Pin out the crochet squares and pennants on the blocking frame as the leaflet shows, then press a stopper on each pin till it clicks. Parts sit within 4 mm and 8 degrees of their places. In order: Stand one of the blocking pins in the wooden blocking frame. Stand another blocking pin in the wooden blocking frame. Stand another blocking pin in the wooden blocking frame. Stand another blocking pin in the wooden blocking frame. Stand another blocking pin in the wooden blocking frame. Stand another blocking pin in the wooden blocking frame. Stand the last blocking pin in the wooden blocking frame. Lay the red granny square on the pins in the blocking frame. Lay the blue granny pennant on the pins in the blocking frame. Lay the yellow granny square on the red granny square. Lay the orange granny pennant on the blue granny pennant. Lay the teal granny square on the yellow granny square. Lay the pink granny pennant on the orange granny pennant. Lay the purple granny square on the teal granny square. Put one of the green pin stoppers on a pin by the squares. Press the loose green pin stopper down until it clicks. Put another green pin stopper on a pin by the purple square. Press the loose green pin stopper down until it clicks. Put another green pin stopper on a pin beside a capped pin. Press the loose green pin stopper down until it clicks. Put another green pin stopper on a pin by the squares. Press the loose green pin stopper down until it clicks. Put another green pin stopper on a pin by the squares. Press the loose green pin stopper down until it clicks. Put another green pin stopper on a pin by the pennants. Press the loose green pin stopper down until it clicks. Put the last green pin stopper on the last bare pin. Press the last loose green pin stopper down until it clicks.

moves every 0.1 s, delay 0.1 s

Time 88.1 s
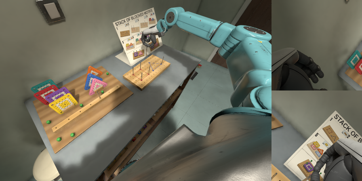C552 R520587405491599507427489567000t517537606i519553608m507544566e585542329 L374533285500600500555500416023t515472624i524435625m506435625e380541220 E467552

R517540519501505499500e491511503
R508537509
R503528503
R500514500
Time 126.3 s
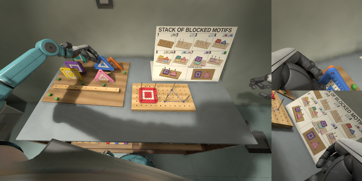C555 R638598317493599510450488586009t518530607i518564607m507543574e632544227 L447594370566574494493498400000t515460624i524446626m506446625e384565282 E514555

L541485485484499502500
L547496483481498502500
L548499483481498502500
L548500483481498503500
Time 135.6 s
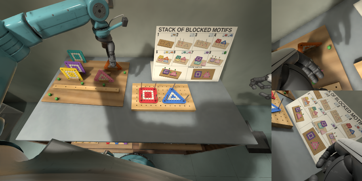C555 R638598317493599510450488586009t518530607i518564607m507543574e632544226 L471583349513585449524447419022t515472625i523435626m506434625e409536312 E514555

L449500508513511507500
L449500507513511507500
L448500507513510508500
L448500507513510508500
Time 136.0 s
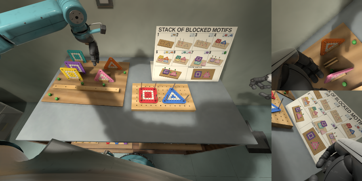C555 R638598317493599510450488586009t518530607i518564607m507543574e632544227 L448584353497594465515466407022t515472625i523435626m506434625e394536303 E514555

L448500507513510507500
L448500507513510507500
L449502507512510507500
L454507506511509507500
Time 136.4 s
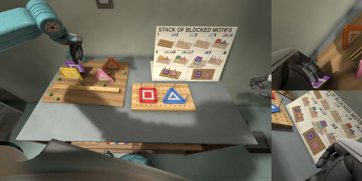C555 R638598317493599510450488586009t518530607i518564607m507543574e632544227 L425584357483597486503486401022t515472625i523435626m506434625e381536289 E514555

L462513505510507506500
L476517503506504503500
L490518501502502501500
L498512501
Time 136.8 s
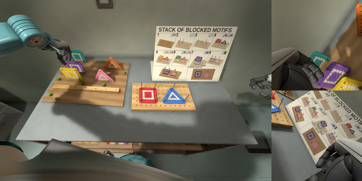C555 R638598317493599510450488586009t518530607i518564607m507543574e632544227 L409588359474597501493499400022t515472625i523435626m506434625e374536278 E514555

L500505500
hold
L500500500
L500501501
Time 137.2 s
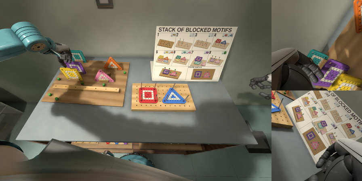C555 R638598317493599510450488586009t518530607i518564607m507543574e632544227 L408592359474596501493499400022t515472625i523435626m506434625e374537277 E514555

L499507501501500500500
L497513500
L495518500
L494519501t500495500i500504500m500502500
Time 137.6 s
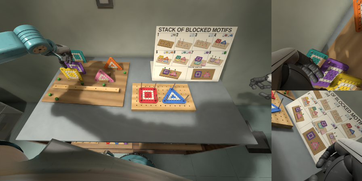C555 R638598317493599510450488586009t518530607i518564607m507543574e632544227 L408594360474596502493500400022t515472625i523435626m506434625e374537277 E514555

L495517501t500493500i500506500m500505500
L497513500
L498508500m500505500
Lt501495499i500504499m500502500
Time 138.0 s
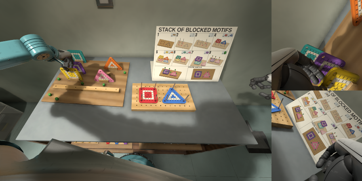C555 R638598317493599510450488586009t518530607i518564607m507543574e632544227 L406601360474596502493500400012t515466625i523440626m506438625e374539277 E514555

Lt500500499i500501500m500502500
Lt500498500i500503500m500502500
Lt500497500i500505500m500505500
Li500506500m500505500
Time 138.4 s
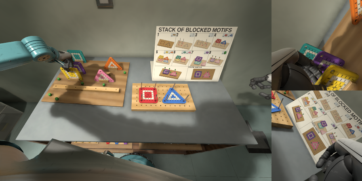C555 R638598317493599510450488586009t518530607i518564607m507543574e632544227 L405602360474596502493500400007t515464624i523442626m506441625e374539277 E514555

Lm500505500
Lt500499500i500502499m500501500
Lt501491497i499505498m500503498
Lt502484494i498508497m500505497
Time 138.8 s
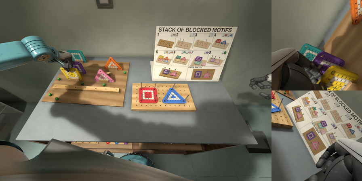C555 R638598317493599510450488586009t518530607i518564607m507543574e632544227 L406602360474596502493500400002t515463625i524446626m506445626e374539277 E514555

Lt502479492i498510496m499508496
hold
Li497511495
Lm500508496
Li497511496
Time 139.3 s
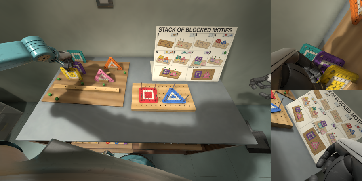C555 R638598317493599510450488586009t518530607i518564607m507543574e632544227 L405602360474596502493500400000t515461624i524447626m506446625e374539277 E514555

hold
L500498500
L500490500
L500480500
L500471499
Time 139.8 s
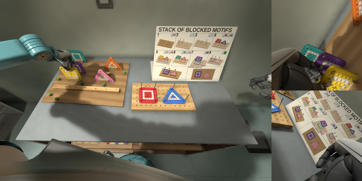C555 R638598317493599510450488586009t518530607i518564607m507543574e632544226 L406599360474596502493500400000t515461624i524447626m507446625e374538277 E514555

L502467499499499499500
L512469497496496496500
L523476494493492493500
L530488492491489491500e509496518
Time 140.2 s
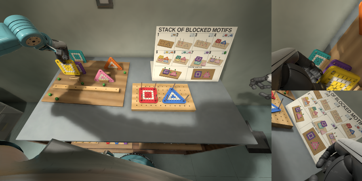C555 R638598317493599510450488586009t518530607i518564607m507543574e632544227 L409587359478597498497497400000t515461624i524447626m507446625e374536277 E514555

L532497492489487490500
L533501492489487490500
L534502491489487490500
L533502490489487490500
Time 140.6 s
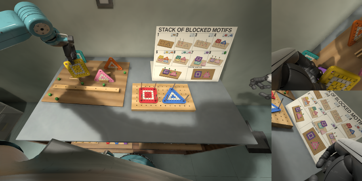C555 R638598317493599510450488586009t518530607i518564607m507543574e632544227 L423585354494598480513481403000t515461624i524447626m507446625e378536285 E514555

L533502490489487489500
L533502490489487489500
L533502491489487489500
L533502491489487490500
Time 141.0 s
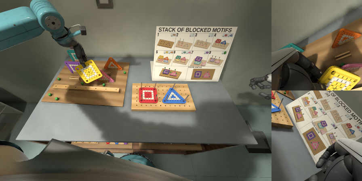C555 R638598317493599510450488586009t518530607i518564607m507543574e632544227 L438586350514593466527463411000t515461624i524447626m507446625e384537293 E514555

L533503490489487490500
L533503489489488489500e511501511
L533503489489488489500
L533502490489487489500
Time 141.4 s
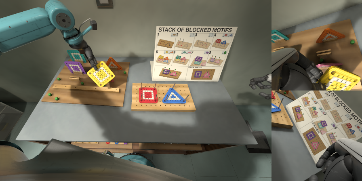C555 R638598317493599510450488586009t518530607i518564607m507543574e632544227 L453586345535583456535445425000t515461624i524447626m507446625e389538298 E514555

L533503490489487489500
L533503489489487490500
L533503489490487490500
L533503489490487489500
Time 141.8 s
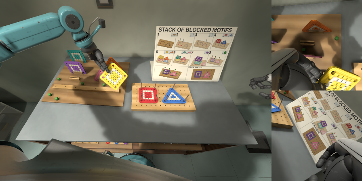C555 R638598317493599510450488586009t518530607i518564607m507543574e632544227 L468587340556568452539428442000t515461624i524447626m507446625e393540302 E514555

L533503489489487489500t503480492
L533503488489487489500
L533503488489487489500e506507503
L533503488489487489500
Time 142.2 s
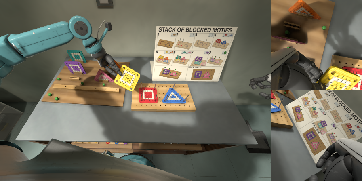C555 R638598317493599510450488586009t518530607i518564607m507543574e632544226 L483588335574551456536415462000t515461624i524447626m507446625e397545304 E514555

L533504488489487490500
L534504488490487490500
L533504488490488490500
L529509489491489490500
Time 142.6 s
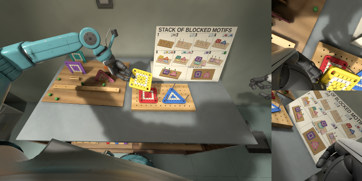C555 R638598317493599510450488586009t518530607i518564607m507543574e632544227 L498589331588532465527406482000t515461624i524447626m507446625e400549305 E514555

L523514491492491492500
L514518495495495495500
L506519498
L501513499500499500500
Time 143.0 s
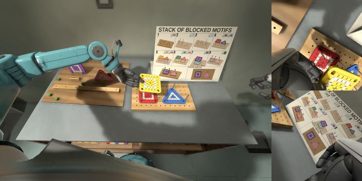C555 R638598317493599510450488586009t518530607i518564607m507543574e632544227 L507594328594520471519402494000t515461624i524447626m507446625e402555305 E514555

hold
hold
hold
L500502501500499502500
L500504501499499504500
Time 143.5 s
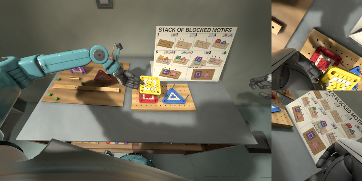C555 R638598317493599510450488586009t518530607i518564607m507543574e632544227 L507597327594520472520402494000t515461624i524447626m507446625e403557305 E514555

L500505501498499505500
L500506501498499505500
L500509500
L500511500
